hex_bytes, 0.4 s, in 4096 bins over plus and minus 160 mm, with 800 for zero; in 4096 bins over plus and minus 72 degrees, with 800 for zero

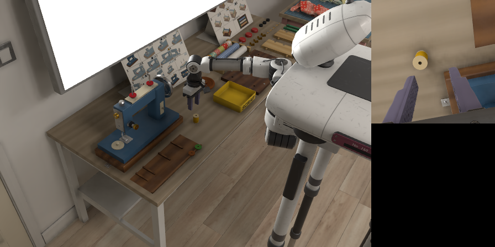R 41 1140 1415, 0 100 0, -60 0 -80, 43. Base. Camera 1266, 0 66 75, 100 0 0

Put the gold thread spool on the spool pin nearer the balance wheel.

7EE6EB9D48077FD80E9B9800800800
